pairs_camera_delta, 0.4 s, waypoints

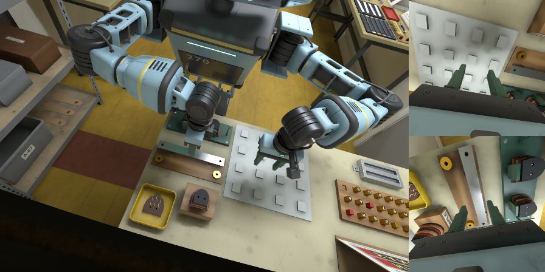R -34 26 656, -15 52 84, 23 -81 55, 46. L 195 88 636, -13 53 84, -96 -27 1, 50. Base. Camera 650, 15 -53 -84

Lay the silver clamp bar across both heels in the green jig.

R: position x=-11 y=+31 z=+54 | L: position x=+0 y=+0 z=+0
